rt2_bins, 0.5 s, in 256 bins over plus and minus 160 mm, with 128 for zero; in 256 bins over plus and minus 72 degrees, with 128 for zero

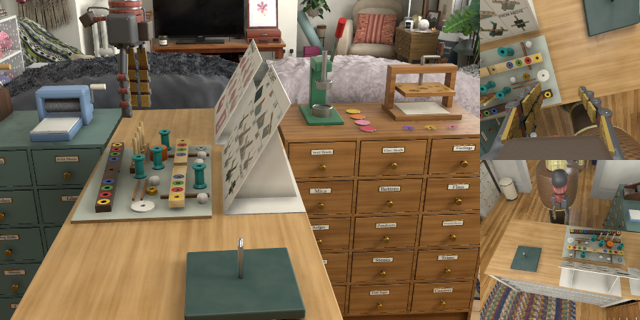R 477 110 286, -1 -1 -100, -18 -98 1, 70. Base. Camera 659 -956 574, 3 93 -37, 100 -4 -1

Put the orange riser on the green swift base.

0 125 219 91 128 128 120 120 128 128 128
